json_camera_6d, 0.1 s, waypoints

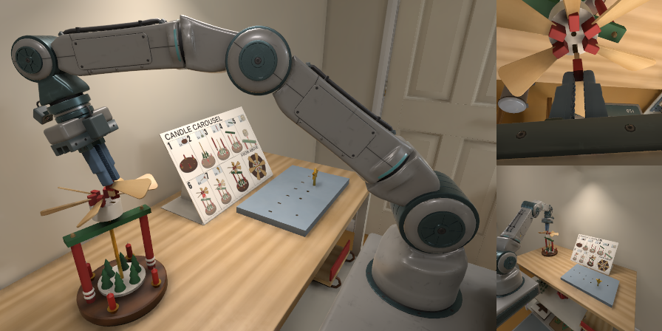R -263 21 591, 32 88 34, 31 -44 84, 9. Base. Camera 544, -1 -92 -40
{"arm": {"position": [-0.263, 0.021, 0.591], "rotation": [-0.894, 0.163, 0.417, 0.312, -0.439, 0.842], "gripper": 0.009}, "base": [0.000, 0.000, 0.000]}

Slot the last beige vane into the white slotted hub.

{"arm": {"position": [-0.263, 0.023, 0.592], "rotation": [-0.895, 0.160, 0.417, 0.314, -0.439, 0.842], "gripper": 0.000}, "base": [0.000, 0.000, -0.001]}
